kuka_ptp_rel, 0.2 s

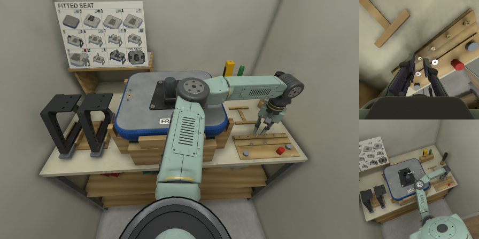R joints 5 96 95 80 83 86 136, 648 -419 783, 0 0 -100, -65 -76 0, 20. Torso joints 599. Base. Head -4 47. Camera 236 -5 1328, 68 -5 -73, -7 -100 0

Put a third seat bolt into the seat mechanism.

PTP_REL {A1 0.18, A2 -0.11, A3 0.05, A4 -0.13, A5 0.03, A6 -0.07, A7 0.07}
